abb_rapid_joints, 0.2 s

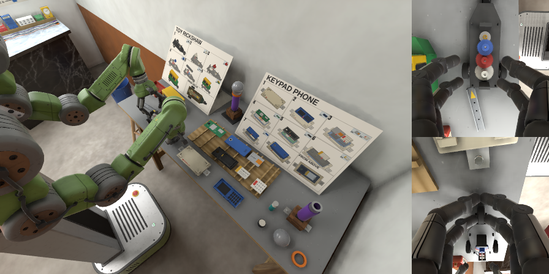R joints -13 -18 53 75 149 133 -32, 445 -38 26, 0 31 -95, -100 -2 -1, 0, tips 18 -6 146, 18 7 146, -18 12 146, -18 -11 147. L joints -1 -16 52 83 130 159 120, 450 117 73, 1 -30 -95, -100 0 -1, 56, tips 18 36 146, 18 -36 146, -18 -34 147, -18 34 146. Torso joints 687. Base. Camera 259 -537 721, 35 47 -81, 79 -61 -1
T_ROB_R: MoveAbsJ [-12.6,-18.0,52.5,75.4,149.4,132.7,-31.7], vmax, fine, tool0;
T_ROB_R: g_MoveTo 0.0;
T_ROB_R: Set_thumb [18.4,-6.1,146.2];
T_ROB_R: Set_index [18.4,6.9,146.1];
T_ROB_R: Set_middle [-18.4,12.4,146.4];
T_ROB_R: Set_ring [-18.4,-11.4,146.7];
T_ROB_L: MoveAbsJ [-0.7,-16.1,52.1,83.1,130.0,159.0,120.5], vmax, fine, tool0;
T_ROB_L: g_MoveTo 56.2;
T_ROB_L: Set_thumb [18.5,36.3,146.4];
T_ROB_L: Set_index [18.4,-35.9,146.4];
T_ROB_L: Set_middle [-18.4,-33.8,146.5];
T_ROB_L: Set_ring [-18.4,33.7,146.5];
Set_torso [686.8];
Set_base [0.0,0.0,0.0];

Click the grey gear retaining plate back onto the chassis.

T_ROB_R: MoveAbsJ [-12.7,-17.9,52.4,75.3,149.3,132.6,-31.6], vmax, fine, tool0;
T_ROB_R: Set_thumb [18.4,-4.0,145.2];
T_ROB_R: Set_index [18.4,3.2,144.4];
T_ROB_R: Set_middle [-18.4,6.0,144.2];
T_ROB_R: Set_ring [-18.4,-4.8,144.5];
T_ROB_L: MoveAbsJ [1.9,-17.9,59.3,76.1,119.6,159.5,112.5], vmax, fine, tool0;
T_ROB_L: g_MoveTo 54.6;
T_ROB_L: Set_thumb [18.5,35.7,145.9];
T_ROB_L: Set_index [18.4,-35.2,146.1];
T_ROB_L: Set_middle [-18.4,-33.9,146.6];
T_ROB_L: Set_ring [-18.4,34.8,146.7];
Set_base [0.1,0.0,0.0];
